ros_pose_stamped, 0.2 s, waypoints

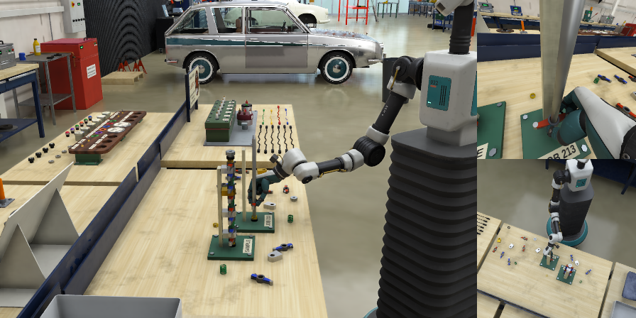R 557 -390 833, 48 14 -87, 29 -96 0, 12, tips 16 27 124, 16 61 125, 7 45 63, -11 43 56, -22 41 51. Base. Camera 1462 1056 1587, -47 -82 -32, -86 51 -1
pose: {position: {x: 0.5569, y: -0.3904, z: 0.8327}, orientation: {x: -0.956, y: -0.141, z: -0.255, w: 0.036}}
gripper: {position: 0.0117}
thumb: {thumb_x: 0.0159, thumb_y: 0.0266, thumb_z: 0.1243}
index: {index_x: 0.0159, index_y: 0.0611, index_z: 0.1254}
middle: {middle_x: 0.0069, middle_y: 0.0454, middle_z: 0.0630}
ring: {ring_x: -0.0105, ring_y: 0.0430, ring_z: 0.0564}
little: {little_x: -0.0221, little_y: 0.0415, little_z: 0.0509}
base: {forward: 0.0000, left: 0.0000, turn_left: 0.000}

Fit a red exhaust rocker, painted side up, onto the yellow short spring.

pose: {position: {x: 0.5570, y: -0.3903, z: 0.7905}, orientation: {x: -0.956, y: -0.140, z: -0.256, w: 0.036}}
gripper: {position: 0.0000}
thumb: {thumb_x: 0.0171, thumb_y: 0.0382, thumb_z: 0.1213}
index: {index_x: 0.0174, index_y: 0.0503, index_z: 0.1224}
middle: {middle_x: 0.0069, middle_y: 0.0454, middle_z: 0.0629}
ring: {ring_x: -0.0107, ring_y: 0.0432, ring_z: 0.0563}
little: {little_x: -0.0218, little_y: 0.0415, little_z: 0.0508}
base: {forward: 0.0000, left: -0.0003, turn_left: 0.001}
